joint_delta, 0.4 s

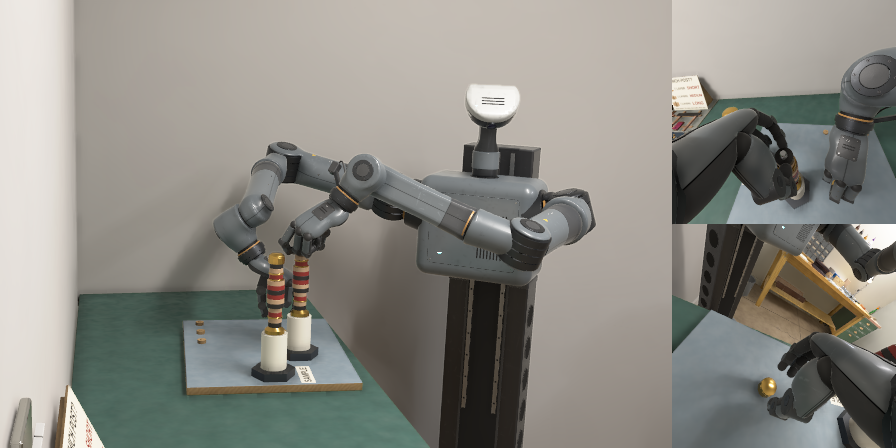R joints 72 99 -79 107 139 -77 -94, 443 -347 80, 0 0 -100, -29 96 0, 42, tips 17 17 123, 26 75 125, 6 75 124, -13 40 66. L joints 83 12 -52 86 64 -76 68, 520 -256 239, -28 -33 -90, -89 44 11, 11, tips 17 -26 108, 26 -64 109, 6 -44 66, -13 -42 59. Torso joints 616. Camera 2174 550 648, -90 -40 -18, -41 91 4

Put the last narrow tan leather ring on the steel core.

R516497459511497526491495t500503500i500498500m500499500r500500499 L499499499499499501500496t500498498i500506498m500500500r500500500 T501
